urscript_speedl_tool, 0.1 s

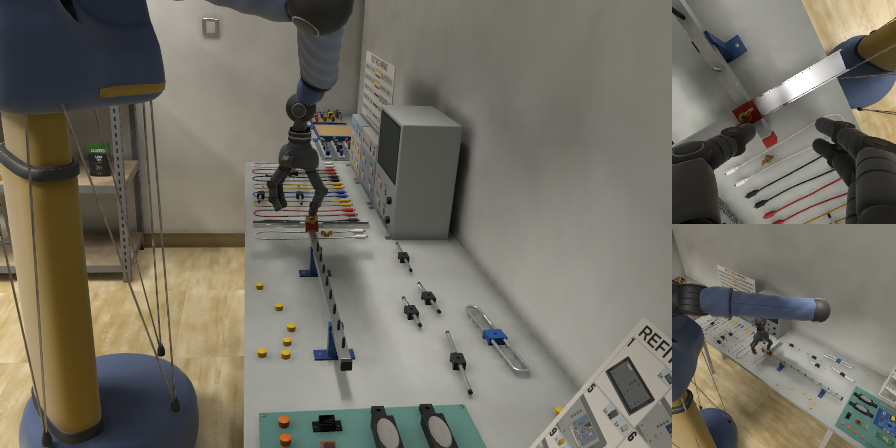R -73 554 1527, 0 100 0, -90 0 45, 76, tips 0 -49 176, 15 50 178, -15 50 178. Base. Camera 676, 2 37 93, 100 -6 0

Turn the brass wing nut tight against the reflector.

speedl(in_tool([0.000, -0.033, 0.002, 0.00, 0.00, 0.00]), a=5)
rq_move(114)
set_thumb([0.000, -0.016, 0.008])
set_index([0.000, 0.000, 0.000])
set_middle([0.000, 0.000, 0.000])
set_base([0.000, 0.000, 0.00])
